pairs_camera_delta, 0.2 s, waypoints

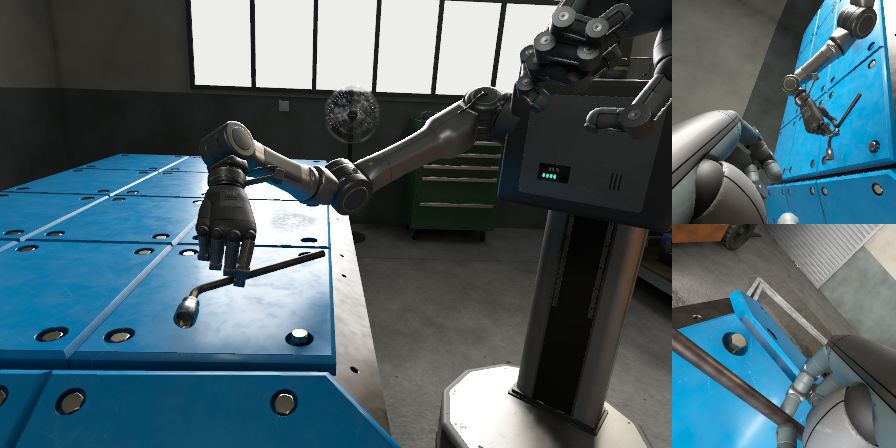R -168 100 726, -12 97 19, 31 22 -92, 0, tips 19 43 126, 22 68 130, 8 54 74, -12 52 66, -26 50 60. L 185 -85 363, -57 81 12, 57 50 -66, 19, tips 20 -30 128, 20 -82 130, 7 -52 88, -12 -48 78, -26 -47 71. Camera 398, 4 -96 -29

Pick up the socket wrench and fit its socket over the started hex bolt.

R: position x=+21 y=-15 z=-14 rotation rx=+1.0 ry=+16.3 rz=-9.7 thumb thumb_x=+5 thumb_y=+19 thumb_z=-11 index index_x=+4 index_y=-20 index_z=-15 middle middle_x=+0 middle_y=+0 middle_z=+0 ring ring_x=+0 ring_y=+0 ring_z=-1 little little_x=+1 little_y=-1 little_z=+1 | L: position x=+0 y=+0 z=+0 rotation rx=+0.0 ry=+0.0 rz=+0.1 grip=+1 thumb thumb_x=+0 thumb_y=+1 thumb_z=+0 index index_x=+0 index_y=+0 index_z=+0 middle middle_x=+0 middle_y=+0 middle_z=+0 ring ring_x=+0 ring_y=+0 ring_z=+0 little little_x=+0 little_y=+0 little_z=+0
